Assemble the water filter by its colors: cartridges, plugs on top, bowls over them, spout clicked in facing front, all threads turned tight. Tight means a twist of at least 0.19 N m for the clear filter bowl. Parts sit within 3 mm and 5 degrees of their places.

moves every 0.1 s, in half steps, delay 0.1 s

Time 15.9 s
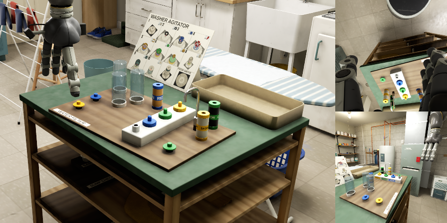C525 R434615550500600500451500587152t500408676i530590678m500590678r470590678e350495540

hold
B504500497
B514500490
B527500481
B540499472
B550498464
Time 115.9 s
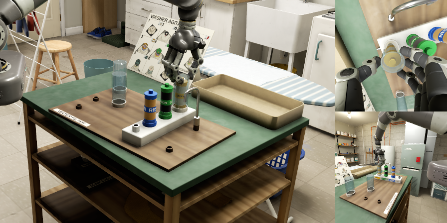C525 R521641642498600498407497463052t500466676i530528677m500541679r470527677e428550630

R501500496500568500500
R501500496500552500500
R501500496500538500500
R502500498500530500500
R502500498498522500500
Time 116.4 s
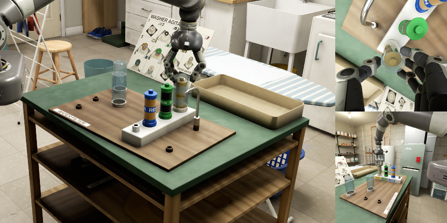C525 R521641641497600500401497515052t500466676i530528677m500541679r470528677e427553632

Rr500494498
R500500500500506500500
hold
hold
Rt500509497i500498499m500488498r500497499
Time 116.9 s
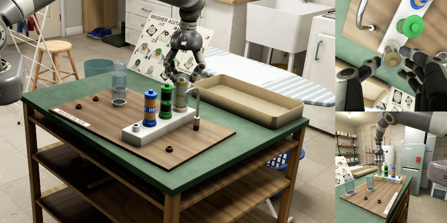C525 R521641641497600499402497520052t500466676i530526676m500541679r470528677e427553633

Rt500501500i500499500m500499500r500499500
Rt500499500i500501500m500501500r500501500
Rt500498500i500503500m500502500r500503500
Rt500496500i500504500m500503500r500504500
Rt500492500i500512501m500506500r500510501
Rt500491500i500515501m500507500r500511501
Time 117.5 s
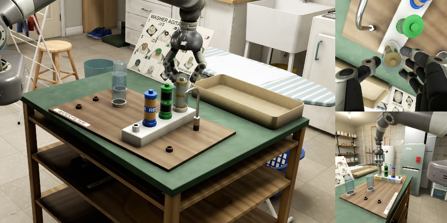C525 R521641641497600499403497522061t500462676i530531677m500546679r470534677e427554633

R500500500500500500500t500494500i500511501m500503500
Rm500498499
Rm500495499
R500496500m500494499
R500486500m500496500
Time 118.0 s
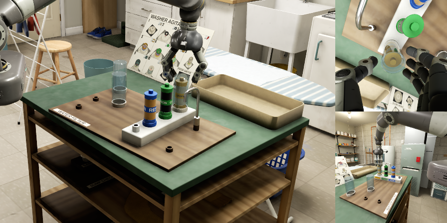C525 R521641641497600499403497522067t500456676i530542678m500546678r470542678e427554633

R498470502500496500500t500496500i500504500m500501500r500504500
R493454505500490500500
R482450516500478500500m500502500r500503500
R468458530500460500500
R453474544500442500500
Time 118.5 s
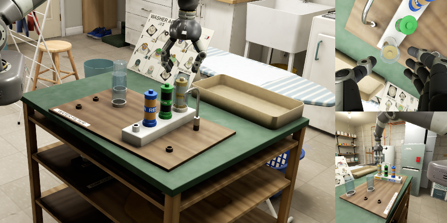C525 R519632644498600499400498509069t500453676i530545678m500546678r470545678e424548632

R444490554500428500500
R439504556500422500500
R439510558500420500500
R439514558500420500500e459480509
R439514558500420500500
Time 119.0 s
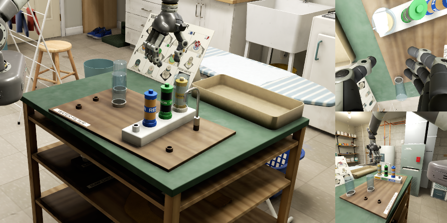C525 R501631660499600498423498436070t500452676i530546678m500546678r470545678e410538634

R437514561500422500500
R439514558500422500500
R439514558502420500500
R439514556502420500500
R439514556500422502500
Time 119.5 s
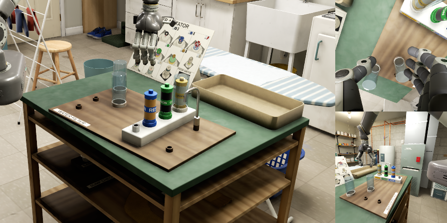C525 R486635675501600499481499402070t500452676i530546678m500546678r470545678e403533634

R439514558500422502500
R439514560502420500500
R437514559502420500500
R439512556500422502500
R443514554500426502500
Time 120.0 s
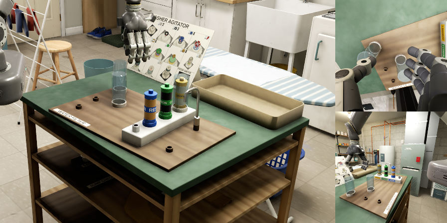C525 R469639691501600500555499416070t500452676i530546678m500546678r470545678e399531633

R450514549500432502500
R457510542500444502500
R468506530502458500500
R478504519502472500500
R489502509500486502500
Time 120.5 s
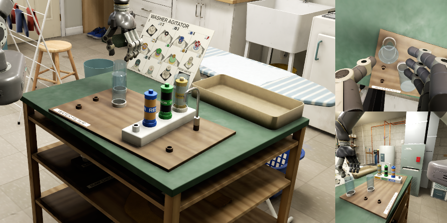C525 R457642703501600500590499457070t500452676i530546678m500546678r470545678e398532635

R496500503500496502500
R500500500
hold
hold
R500506500
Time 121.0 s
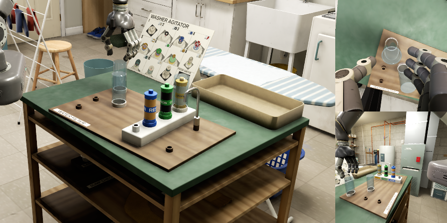C525 R456642704500600500592500460070t500452676i530546678m500546678r470545678e398532635

R500512500
R498522500500498498500
R498530500
R498532500500500500500
R500526500
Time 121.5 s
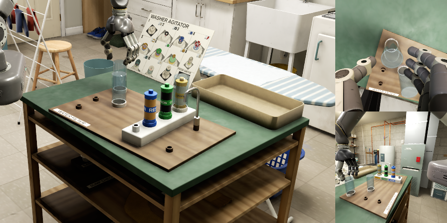C525 R456648704501600500592499461070t500452676i530546678m500546678r470545678e399535637

R500518500
R500510498
hold
hold
hold
R500500500t500508500i500492500m500492500r500492500
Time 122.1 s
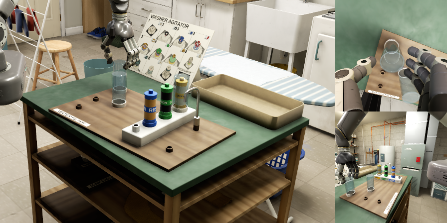C525 R456651704500600500592500461070t500452676i530546678m500546678r470545678e399536637

Rt500512500i500488500m500488500r500488500
Rt500512500i500488500m500488500r500488500
Rt500512500i500489500m500501500r500489500
Rt500505499i500500499m500497500r500500499
Rt500510497i500499499m500491498r500498499
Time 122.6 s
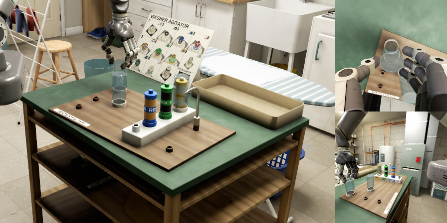C525 R456651704500600500592500461055t500463676i530532678m500541679r470532678e399536637

Rt500514495i500497498m500484497r500497498
Rm500485497
R500494500t500516496i500493499m500481497r500493499
R500484500t500516496i500494499m500479496
R502464498i500494500m500478496r500495500
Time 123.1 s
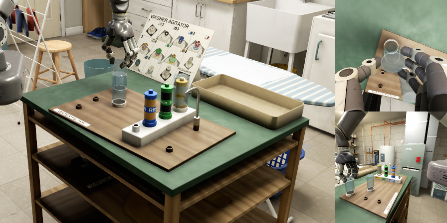C525 R456650704500600500592500461053t500466675i530529676m500542679r470528676e399535637

R501440496500498500500t500517496
R503420490500490500500
R507408479500480500500
R513406464500468500500e497450458
R520414449500454500500
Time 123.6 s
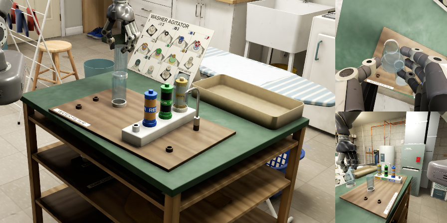C525 R458629699501600501597499475052t500465675i530528677m500541679r470527677e397524628

R524424438498442500500
R529434430498434500500
R530446423498430500500
R530456421498428500500
R532464419498424500500
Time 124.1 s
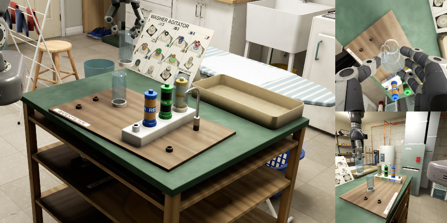C525 R465612680501600501593499536052t500465675i530528677m500541679r470527677e401510611

R532470419498422500500
R533474417500422500500
R533478417500422500500
R533482415500422500500
R533486417500422500500
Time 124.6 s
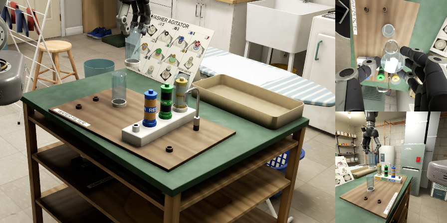C525 R474605657501600502544498590052t500465675i530528677m500541679r470527677e404502595

R533486417500422498500
R532488417500422500500
R532488417498422500500
R533490417498422500500e502492469
R532492419500424500500
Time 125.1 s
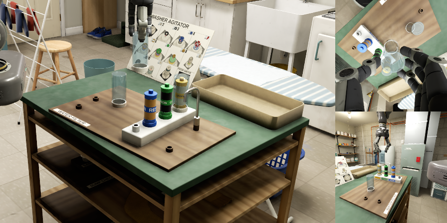C525 R482603637500600503478497598052t500465675i530528677m500541679r470527677e405499585

R530494421500424500500
R532496421500424500500
R532500421500426500500
R529504426500432500500
R522510439500442500500
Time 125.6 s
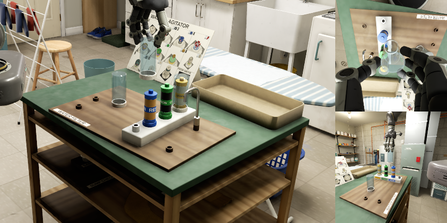C525 R492602613498600503416497555052t500465675i530528677m500541679r470527677e408498575

R516516455500456500500
R511518476498474500500
R505514491498490500500
hold
R500500498
